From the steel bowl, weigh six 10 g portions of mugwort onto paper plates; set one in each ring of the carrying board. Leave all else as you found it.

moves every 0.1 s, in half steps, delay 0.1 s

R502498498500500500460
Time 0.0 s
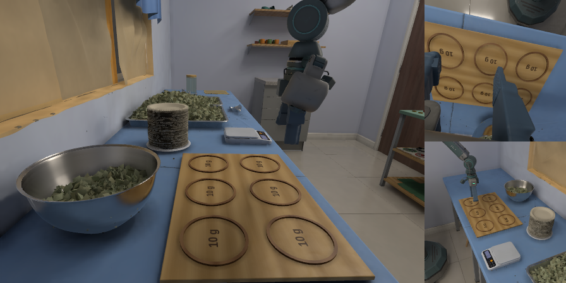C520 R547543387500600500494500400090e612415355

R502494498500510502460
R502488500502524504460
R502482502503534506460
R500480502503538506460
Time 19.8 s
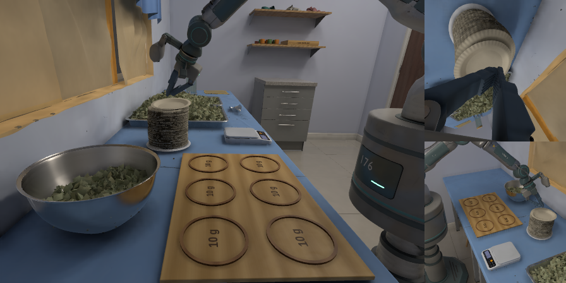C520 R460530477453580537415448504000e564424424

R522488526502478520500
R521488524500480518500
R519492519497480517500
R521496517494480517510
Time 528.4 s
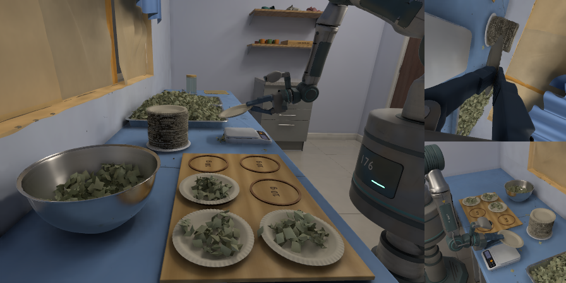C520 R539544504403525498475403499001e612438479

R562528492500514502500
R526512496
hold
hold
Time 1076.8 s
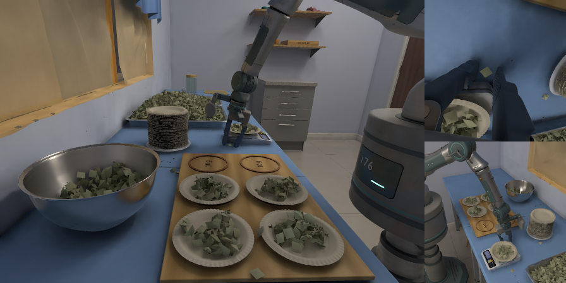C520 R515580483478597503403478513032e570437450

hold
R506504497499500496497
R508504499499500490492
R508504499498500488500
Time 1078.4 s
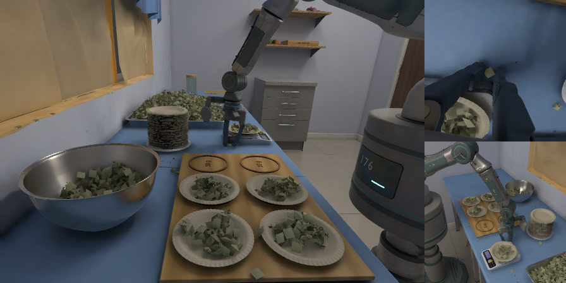C520 R516581483496600500401496513021e566440449

hold
R502498498500500500500
hold
hold
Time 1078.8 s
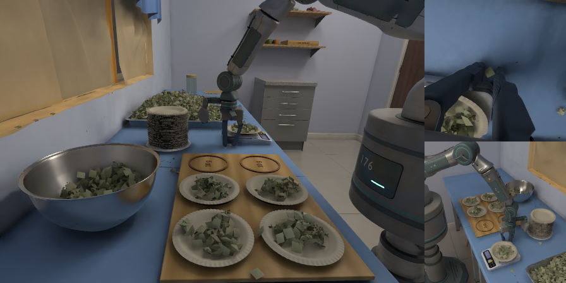C520 R516581483500600500401500513021e565443449

hold
R502498498501500508506
R502498498502500516500
R502498498503500520500
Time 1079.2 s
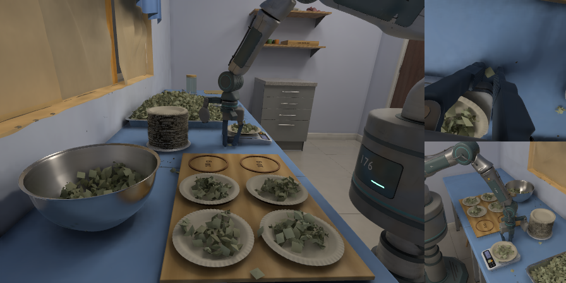C520 R516581483497600501401497513021e565442449

R502498498503500520500
R502498498502500516496
R502498500502500512492
R502498500501500508500
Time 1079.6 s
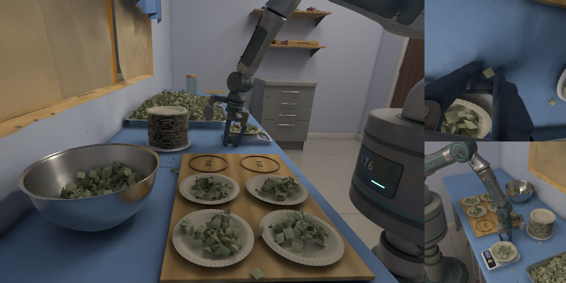C520 R516581483485599502402485513027e568439450

R502500500501500508500
R502498498501500506500
hold
hold
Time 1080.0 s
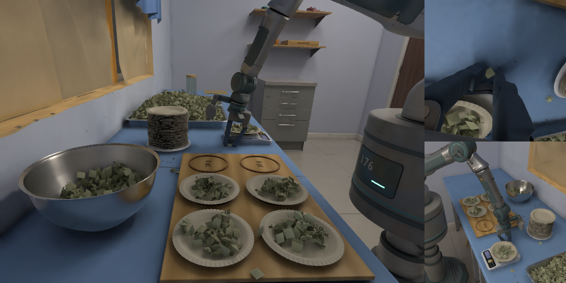C520 R516581483480598503403480513019e569438450

R502498498499500490500
R502498498498500482500
R502498498496500474500
R502498500496500474500
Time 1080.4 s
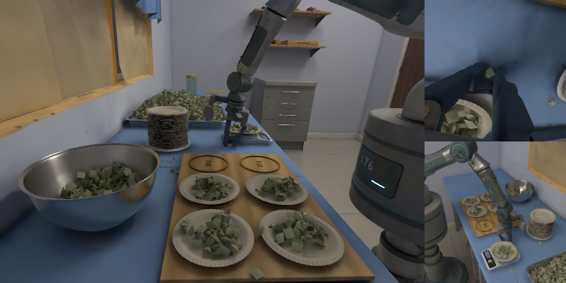C520 R516581483488599502402488513019e568439450

R502498500498500482500
hold
hold
hold
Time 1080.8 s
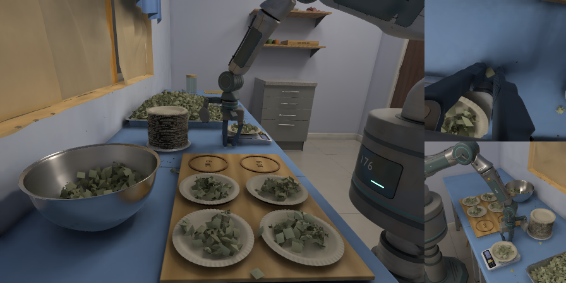C520 R516581483499600500401499513019e565442449

R502498498501500510500
R502500498503500520500
R502500498504500526500
R502500498503500524497
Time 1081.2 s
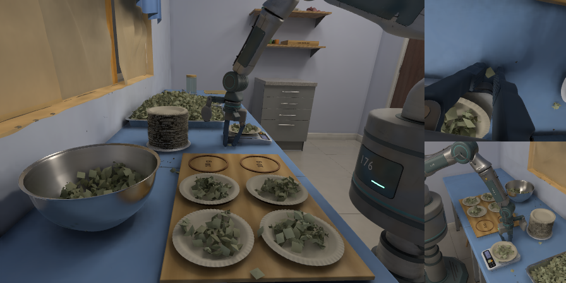C520 R516581483490599502401490513019e567440449

R502500498503500520500
R504498497502500514494
R504498497500500512500
R506498497500500512500
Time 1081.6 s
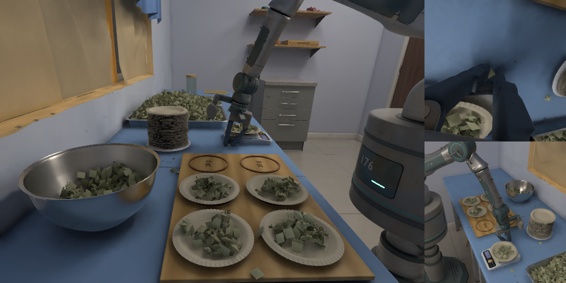C520 R516581483477597503404477513012e570437450

R506498497502500512500
R506498499501500510497
R506498497501500510500
R506498497501500510500
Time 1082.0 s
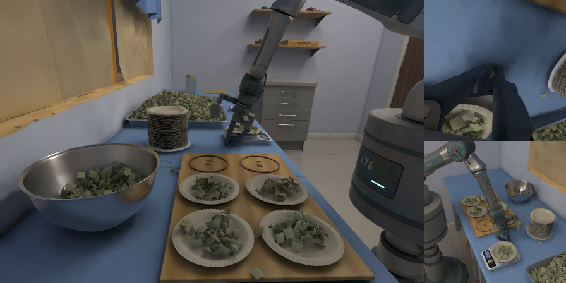C520 R517581483469595504406469512009e571436452

R506498497501500510500
R504498497501502510500
R504498497501500510500
R504498497501500510503
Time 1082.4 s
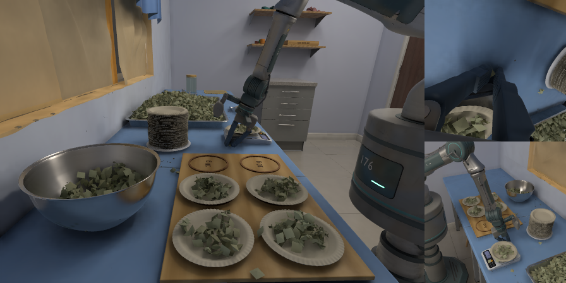C520 R517581483463593505408463513009e573436453

R504498497502500512503
R504498497504500512503
R504500497502500514496
R504500499502500514500
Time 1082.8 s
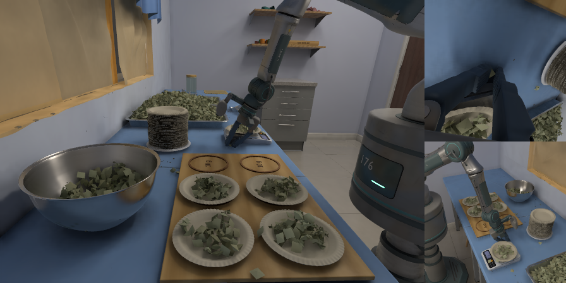C520 R518581483456590506411456512010e574436454

hold
hold
hold
hold
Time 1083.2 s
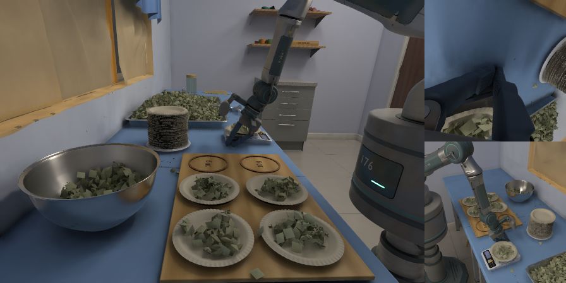C520 R518582483452587506413451512003e575437456

hold
hold
hold
R502498498
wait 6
R502494498
R502490498
R502482498
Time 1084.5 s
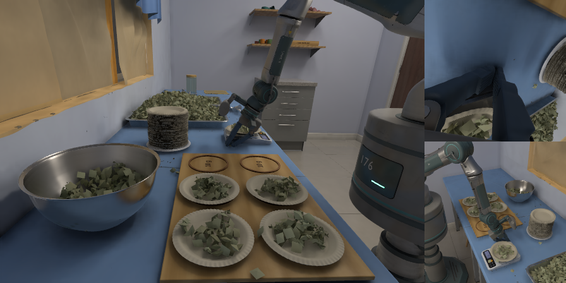C520 R518581483452587506413451512003e575436456

R502480498
R502484498
hold
hold
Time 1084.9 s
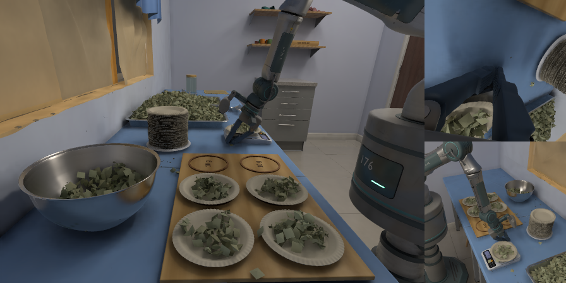C520 R518579483452587506413451512003e576434455

hold
hold
R506478497
R510456497
R516436496
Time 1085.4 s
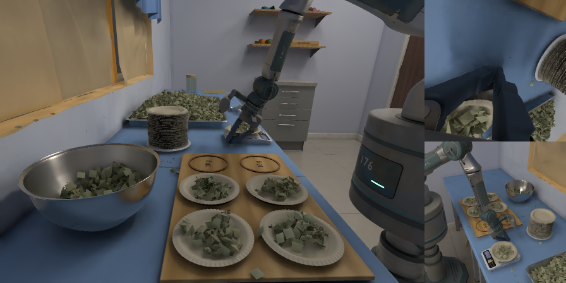C520 R518576483452587506413451512003e576433454

R520434495
R514454496
hold
R502498498500500500500
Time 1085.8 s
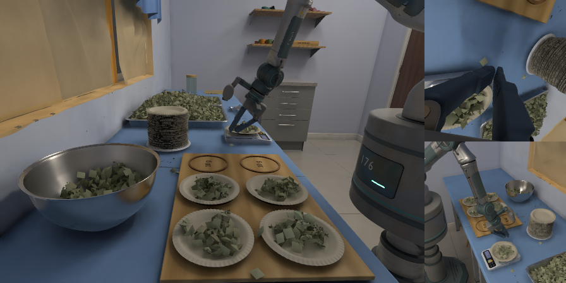C520 R521566483452587507413451512003e581424451

hold
R504496497
hold
R502500498500500498505
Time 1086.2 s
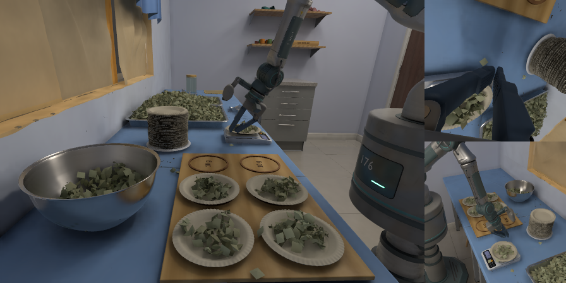C520 R521566483452587507413451512003e581424451

R500504498499502492500
R497508496496502488507
R497510496498502486500
R498510498498502484503
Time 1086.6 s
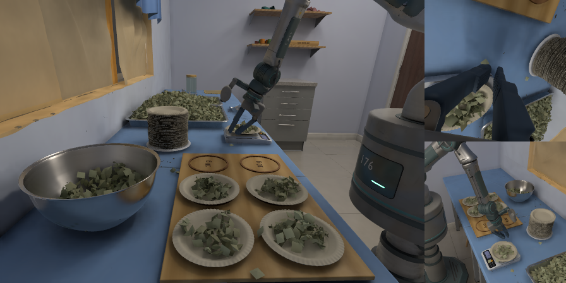C520 R520567482457590506411456513010e580424450

R498508498498502484500
R498508500498502486503
R498508498498502486500
R500510498498502486503
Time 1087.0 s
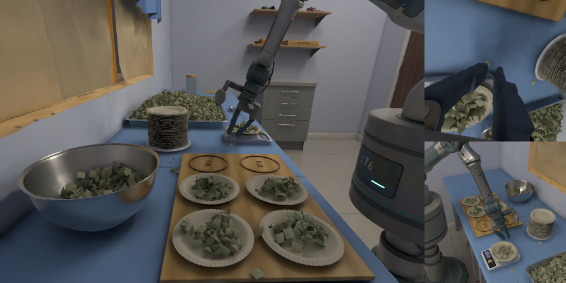C520 R519570483466594505407466515016e577426449

R498508500498502486500
R500510500497504484504
R500508500497504484500
R500508498498502486503
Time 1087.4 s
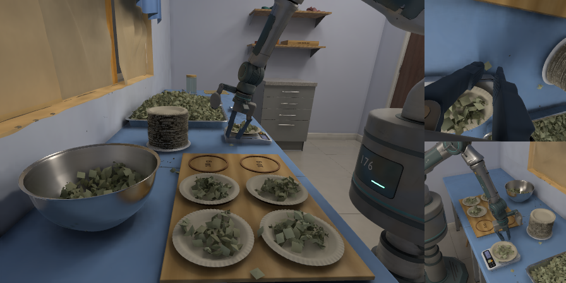C520 R518572483476597504405475517023e574429449

R498508500499502486500
R498508500499502486503
R498508500499502486500
R498508498497502486503
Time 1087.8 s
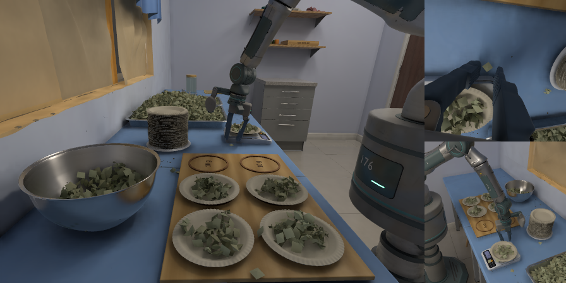C520 R517574483485599503403485519029e571432448

R498506498497502486500
R500512498498502488500
R502524500
R502528500
